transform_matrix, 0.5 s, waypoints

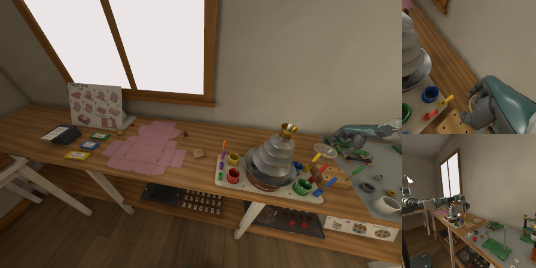R 630 -443 206, 0 1 -100, 92 39 1, 18, tips 15 24 124, 15 71 125, 7 43 74, -10 40 66, -22 39 59. Base. Camera 135 14 608, 73 18 -66, 23 -97 0
matrix: -0.391 0.920 0.002 0.630 0.920 0.391 0.011 -0.443 0.009 0.006 -1.000 0.206; gripper: 0.018; thumb: 0.015 0.024 0.124; index: 0.015 0.071 0.125; middle: 0.007 0.043 0.074; ring: -0.010 0.040 0.066; little: -0.022 0.039 0.059
base: 0.000 0.000 0.000

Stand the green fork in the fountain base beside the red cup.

matrix: -0.305 0.952 0.000 0.609 0.952 0.305 0.008 -0.551 0.008 0.003 -1.000 0.184; thumb: 0.015 0.023 0.124; index: 0.015 0.070 0.125; middle: 0.007 0.044 0.073
